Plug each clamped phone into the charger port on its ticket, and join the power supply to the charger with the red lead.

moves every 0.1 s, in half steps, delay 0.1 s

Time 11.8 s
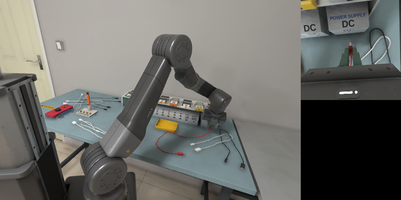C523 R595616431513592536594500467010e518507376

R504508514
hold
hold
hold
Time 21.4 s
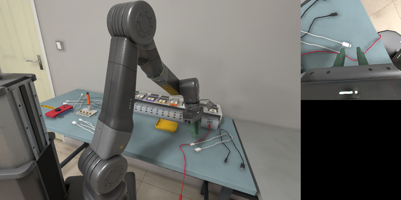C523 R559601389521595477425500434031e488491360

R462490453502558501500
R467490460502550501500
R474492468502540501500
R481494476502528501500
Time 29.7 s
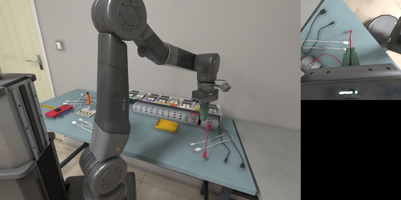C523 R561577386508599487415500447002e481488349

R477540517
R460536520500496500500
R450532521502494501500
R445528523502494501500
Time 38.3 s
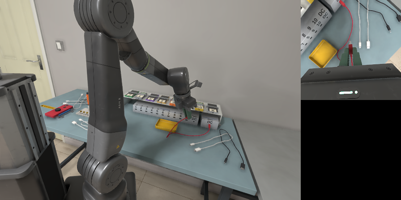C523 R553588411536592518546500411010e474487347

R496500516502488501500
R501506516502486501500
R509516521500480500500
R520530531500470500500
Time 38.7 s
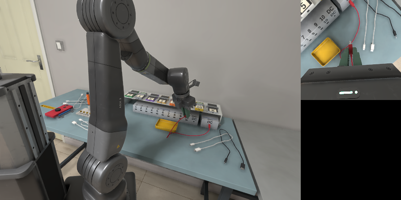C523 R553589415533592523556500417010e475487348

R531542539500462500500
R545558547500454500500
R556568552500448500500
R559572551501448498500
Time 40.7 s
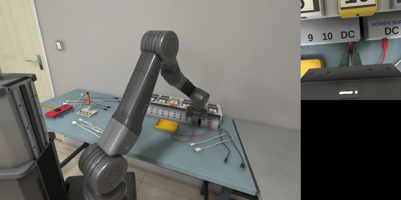C523 R575618445513591538595500467010e508505381

R504498518503500499500
R507498522505500498500
R508498520
hold
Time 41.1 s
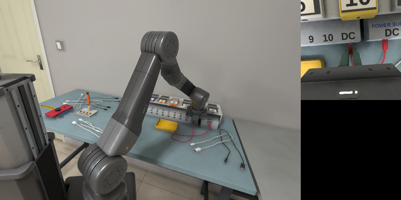C523 R575618445512592538595500468010e509505382

hold
hold
R507500522509500496500
R509500525
R511498531509500496500
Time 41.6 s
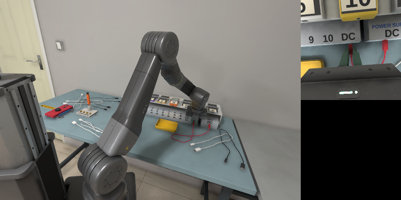C523 R576618446513592538595500468010e509506383

R512498533509500496500
hold
hold
hold
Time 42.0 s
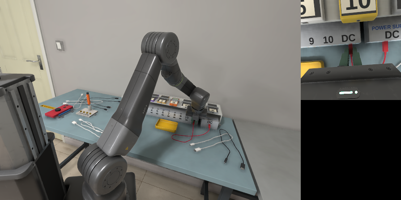C523 R576618446512591539595501468010e509506383

hold
R504498514505500496500
R500498500501500498500
R499498497
hold
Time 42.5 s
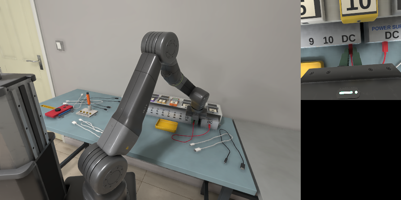C523 R576618447513592538595500468010e509506383

hold
R497498501500500500510
hold
hold
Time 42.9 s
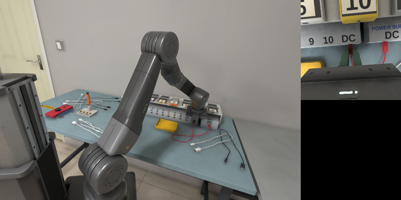C523 R576618447513592538595500468010e509505383

hold
R499498497
hold
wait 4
R497498496
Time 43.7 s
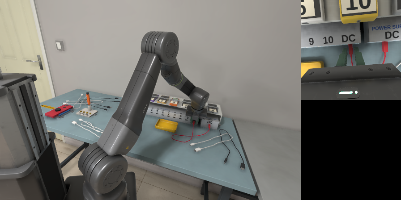C523 R576618447513591538595500467020e509506383

hold
hold
hold
R498484492
R494470486
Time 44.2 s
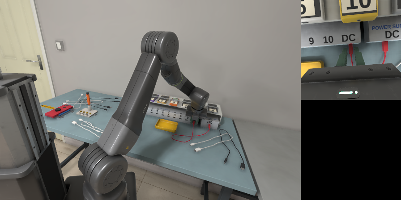C523 R576618446513592538595500467020e509505382

R492464477500492500500
R491470475500480500506
R493480471500466500500
R494490469500454500500
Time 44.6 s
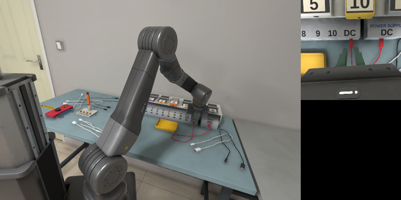C523 R574612442509592539597500477020e506502378

R492494464500444500500
R489494460500438500500
R488494458500436500500
R490494459500434500500
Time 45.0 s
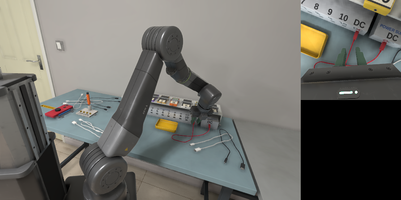C523 R573610434493592540598500519026e510502374

R490494459500434500500
R490494459500434500500
R488494458498434499500
R490494459498434499500
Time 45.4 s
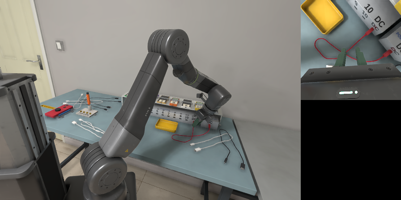C523 R571610426475592531578500563026e514504373

R490494459500434500500
R490496459500434500500
R488494458500434500500
R488492459500434500500
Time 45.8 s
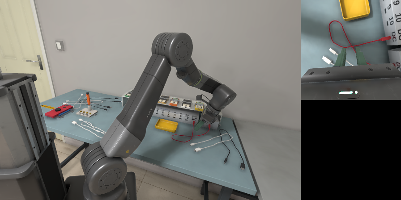C523 R569609417464592516539500592026e518506374

R490494459500434500500
R490496459501434498500
R491496461501440498500
R491496466498446499500
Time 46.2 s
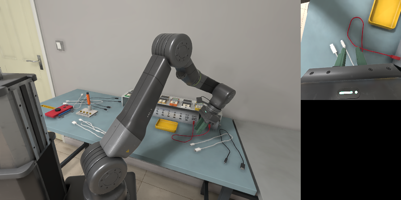C523 R567608408461592497491499600026e518507375

R494504472498458499500
R495516479500470500500
R498526487500484500500
R498528495500492500500
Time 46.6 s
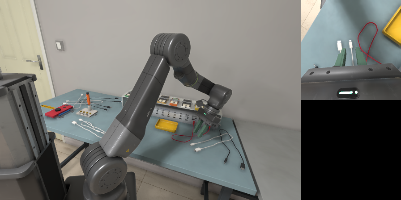C523 R566610403463592486464500593026e517506376

R498518499
hold
hold
R499498497
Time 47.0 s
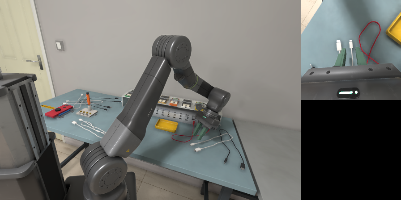C523 R566613403464592485462500592026e518508378

R497500496
R493508496
R489518494501496498500
R485530494501494498500
R483536493500494500500
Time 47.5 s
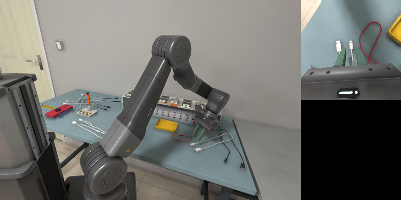C523 R565615403464592485461500592026e518508378

R488534493500496500500
R494528494
R496514498
R498504499
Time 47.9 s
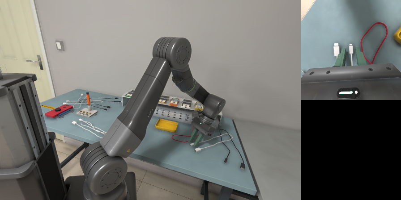C523 R563623402465592484458500591026e519509380

hold
R499498497500500500474
hold
hold
hold
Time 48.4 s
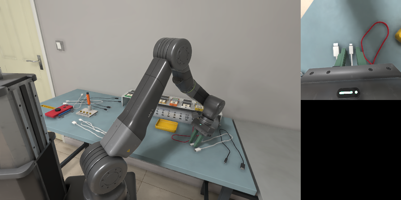C523 R563623402465592484458500591022e519510380

hold
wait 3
R498482499
R500466500
R503456504500508500500
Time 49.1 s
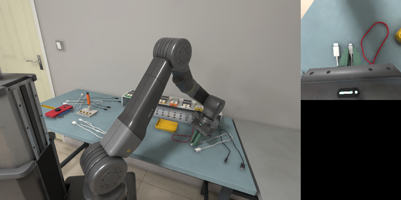C523 R563622402465592484458500591010e519509379

R508456506500520500500
R516460513500536500500
R523464521500548500500
R529464527500558500500
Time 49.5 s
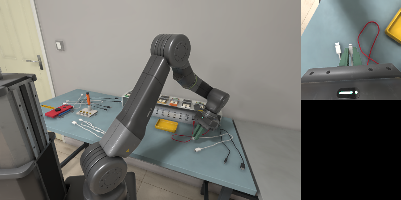C523 R565613404463592489472500596010e517507377

R533462531500564500500
R533462531502566501500
R533464531501568498500
R534466529501568498500
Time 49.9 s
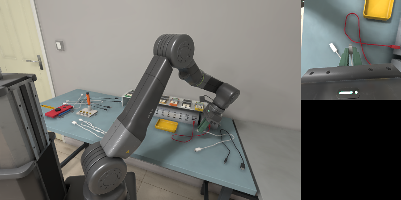C523 R572606411462592507517500599010e519507374

R533470531500568500500
R536476530500568500500
R536480530501568498500
R533484531501566498500
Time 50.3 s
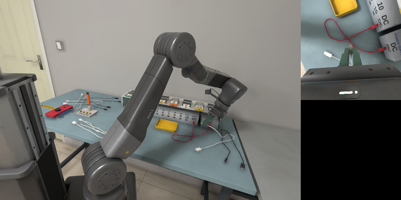C523 R580600418470592524563500578010e519506371

R533488531500566500500
R535492532500568500500
R536494530501568498500
R534494529501568498500
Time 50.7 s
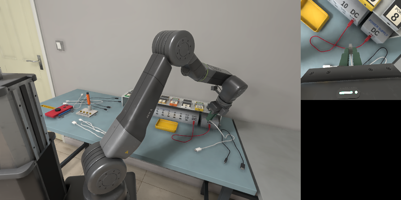C523 R588597425485592535593500538010e518505370

R534494529500568500500
R533496531500564500500
R532500530500556500500
R528506537501542498500
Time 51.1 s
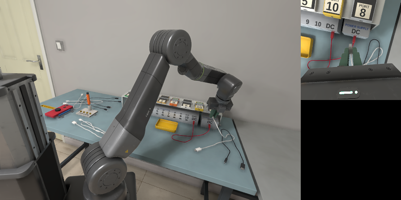C523 R595597431504592538599500489010e516504372

R524512544501528498500
R518512539500514500500
R509510525
R504504514
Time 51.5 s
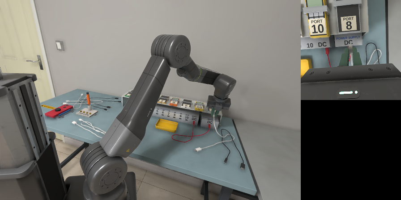C523 R601599440513592536594500467010e518508378

R502502508
hold
hold
hold
